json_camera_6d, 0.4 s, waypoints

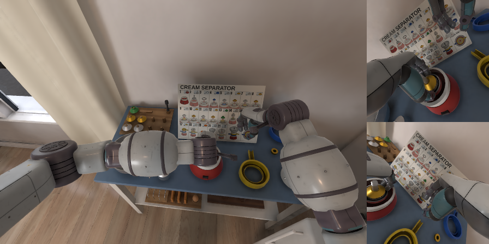R 272 43 762, 6 65 76, -24 -73 64, 26, tips 21 35 153, 34 82 154, 9 81 154. L 106 139 794, 5 62 78, -8 78 -62, 54, tips 21 -20 153, 33 -94 155, 9 -94 155. Base. Camera 810, -6 -65 -76
{"right": {"position": [0.272, 0.043, 0.762], "rotation": [-0.969, 0.220, -0.113, -0.240, -0.728, 0.642], "gripper": 0.026, "thumb": [0.021, 0.035, 0.153], "index": [0.034, 0.082, 0.154], "middle": [0.009, 0.081, 0.154]}, "left": {"position": [0.106, 0.139, 0.794], "rotation": [0.995, 0.031, -0.093, -0.082, 0.781, -0.620], "gripper": 0.054, "thumb": [0.021, -0.020, 0.153], "index": [0.033, -0.094, 0.155], "middle": [0.009, -0.094, 0.155]}, "base": [0.000, 0.000, 0.000]}

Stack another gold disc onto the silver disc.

{"right": {"position": [0.273, 0.043, 0.762], "rotation": [-0.969, 0.220, -0.113, -0.240, -0.728, 0.642], "gripper": 0.027, "thumb": [0.021, 0.034, 0.153], "index": [0.033, 0.082, 0.154], "middle": [0.009, 0.082, 0.155]}, "left": {"position": [0.106, 0.139, 0.794], "rotation": [0.995, 0.031, -0.093, -0.082, 0.780, -0.620], "gripper": 0.060, "thumb": [0.021, -0.017, 0.153], "index": [0.033, -0.097, 0.155], "middle": [0.009, -0.098, 0.155]}, "base": [0.000, 0.000, 0.000]}
